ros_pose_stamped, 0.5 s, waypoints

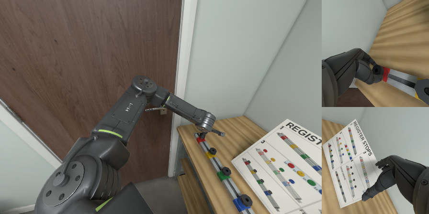R 436 -296 312, 0 0 -100, 100 0 0, 81, tips 13 -10 103, 18 89 104, 3 90 105, -11 90 102, -24 88 86. L 582 190 59, 0 0 -100, -95 -33 0, 16, tips 12 -19 104, 12 -58 105, 6 -38 53, -9 -36 47, -18 -35 43. Base. Camera 115 62 548, 58 59 -57, 71 -70 0
right_pose: {position: {x: 0.4359, y: -0.2962, z: 0.3116}, orientation: {x: -0.707, y: -0.707, z: 0.000, w: 0.001}}
right_gripper: {position: 0.0806}
right_thumb: {thumb_x: 0.0126, thumb_y: -0.0104, thumb_z: 0.1033}
right_index: {index_x: 0.0177, index_y: 0.0890, index_z: 0.1043}
right_middle: {middle_x: 0.0033, middle_y: 0.0896, middle_z: 0.1053}
right_ring: {ring_x: -0.0105, ring_y: 0.0899, ring_z: 0.1022}
right_little: {little_x: -0.0237, little_y: 0.0878, little_z: 0.0858}
left_pose: {position: {x: 0.5822, y: 0.1901, z: 0.0592}, orientation: {x: 0.814, y: -0.581, z: 0.000, w: 0.003}}
left_gripper: {position: 0.0160}
left_thumb: {thumb_x: 0.0115, thumb_y: -0.0193, thumb_z: 0.1042}
left_index: {index_x: 0.0122, index_y: -0.0577, index_z: 0.1051}
left_middle: {middle_x: 0.0056, middle_y: -0.0381, middle_z: 0.0526}
left_ring: {ring_x: -0.0086, ring_y: -0.0358, ring_z: 0.0467}
left_little: {little_x: -0.0180, little_y: -0.0347, little_z: 0.0427}
base: {forward: 0.0000, left: 0.0000, turn_left: 0.000}

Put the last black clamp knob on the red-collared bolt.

right_pose: {position: {x: 0.4356, y: -0.2957, z: 0.3119}, orientation: {x: -0.707, y: -0.707, z: 0.000, w: 0.001}}
left_pose: {position: {x: 0.5799, y: 0.1897, z: 0.0571}, orientation: {x: 0.482, y: -0.876, z: -0.002, w: 0.003}}
left_gripper: {position: 0.0006}
left_thumb: {thumb_x: 0.0143, thumb_y: -0.0421, thumb_z: 0.0972}
left_index: {index_x: 0.0164, index_y: -0.0350, index_z: 0.0973}
left_middle: {middle_x: 0.0057, middle_y: -0.0381, middle_z: 0.0525}
left_ring: {ring_x: -0.0087, ring_y: -0.0360, ring_z: 0.0463}
left_little: {little_x: -0.0177, little_y: -0.0347, little_z: 0.0428}
base: {forward: 0.0000, left: -0.0002, turn_left: 0.001}
